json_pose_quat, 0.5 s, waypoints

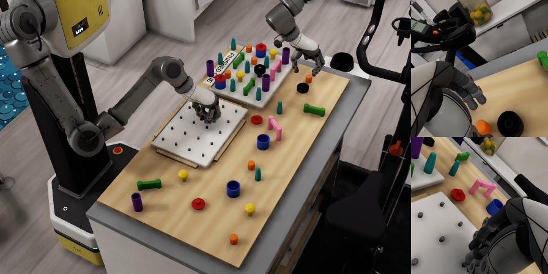R 542 32 905, 0 0 -100, 96 27 0, 12, tips 16 34 134, 25 63 136, 7 62 136, -11 47 60. L 740 403 909, 0 0 -100, -94 -35 0, 46, tips 14 -20 134, 25 -81 136, 7 -82 135, -11 -44 72. Base. Camera 1244 -1077 2190, -37 58 -72, 87 50 -5
{"right": {"position": [0.542, 0.032, 0.905], "rotation": [0.000, 0.602, 0.798, -0.001], "gripper": 0.012, "thumb": [0.016, 0.034, 0.134], "index": [0.025, 0.063, 0.136], "middle": [0.007, 0.062, 0.136], "ring": [-0.011, 0.047, 0.060]}, "left": {"position": [0.740, 0.403, 0.909], "rotation": [0.002, 0.822, -0.570, -0.001], "gripper": 0.046, "thumb": [0.014, -0.020, 0.134], "index": [0.025, -0.081, 0.136], "middle": [0.007, -0.082, 0.135], "ring": [-0.011, -0.044, 0.072]}, "base": [0.000, 0.000, 0.000]}

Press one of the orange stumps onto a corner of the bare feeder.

{"right": {"rotation": [0.000, 0.602, 0.798, 0.000], "gripper": 0.000, "thumb": [0.017, 0.048, 0.130], "index": [0.025, 0.057, 0.133], "middle": [0.006, 0.055, 0.132], "ring": [-0.011, 0.046, 0.061]}, "left": {"position": [0.745, 0.437, 0.887], "rotation": [-0.001, 0.832, -0.555, 0.001], "gripper": 0.045, "thumb": [0.013, -0.020, 0.134], "index": [0.025, -0.082, 0.136]}, "base": [0.000, -0.001, 0.000]}
